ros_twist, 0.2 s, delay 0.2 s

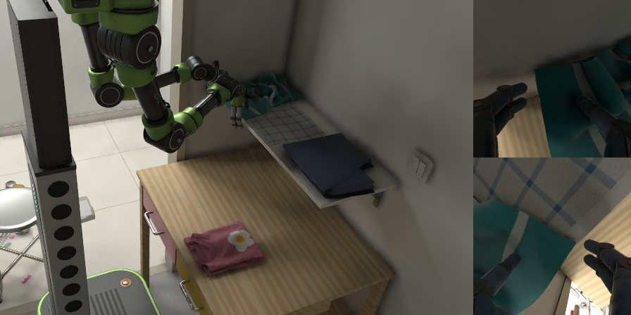R 633 90 1085, 34 11 -93, -66 -67 -32, 89, tips 0 -54 145, 12 52 147, -12 53 147. L 633 267 1097, 44 43 -79, 85 -47 22, 69, tips 0 44 146, 12 -43 146, -12 -43 147. Base. Camera -280 -1381 2104, 43 69 -58, 88 -46 10

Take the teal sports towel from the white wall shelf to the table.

right_twist: {linear: {x: 0.000, y: 0.000, z: -0.004}, angular: {x: 0.00, y: 0.00, z: 0.00}}
right_gripper: {position: 0.090}
right_thumb: {thumb_x: 0.000, thumb_y: 0.000, thumb_z: 0.000}
right_index: {index_x: 0.000, index_y: 0.000, index_z: 0.000}
right_middle: {middle_x: 0.000, middle_y: 0.000, middle_z: 0.000}
left_twist: {linear: {x: -0.001, y: -0.001, z: -0.008}, angular: {x: 0.00, y: 0.00, z: 0.02}}
left_gripper: {position: 0.070}
left_thumb: {thumb_x: 0.000, thumb_y: 0.000, thumb_z: 0.000}
left_index: {index_x: 0.000, index_y: 0.000, index_z: 0.000}
left_middle: {middle_x: 0.000, middle_y: 0.000, middle_z: 0.000}
cmd_vel: {linear: {x: 0.000, y: 0.000}, angular: {z: 0.00}}
